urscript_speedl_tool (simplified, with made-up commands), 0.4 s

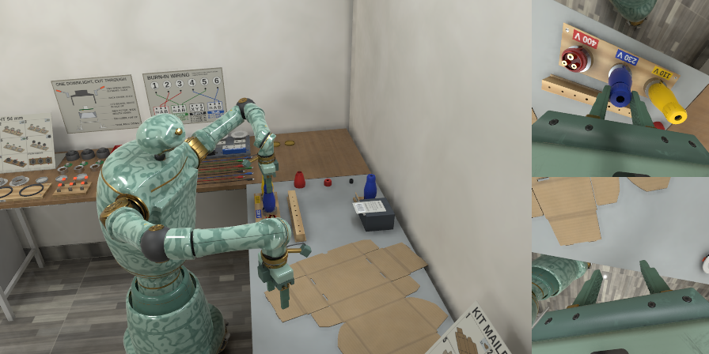R -23 864 867, 1 100 0, 47 0 -88, 66. L -49 904 1504, -1 100 1, -22 -1 98, 34. Base. Camera 1045, -3 49 87, 100 6 0

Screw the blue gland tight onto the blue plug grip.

right: speedl(in_tool([0.000, 0.000, 0.000, 0.00, 0.00, 0.00]), a=5)
right: rq_move(102)
left: speedl(in_tool([0.000, 0.000, 0.000, 0.00, -0.01, 1.08]), a=5)
left: rq_move(199)
set_base([0.000, 0.000, 0.000])
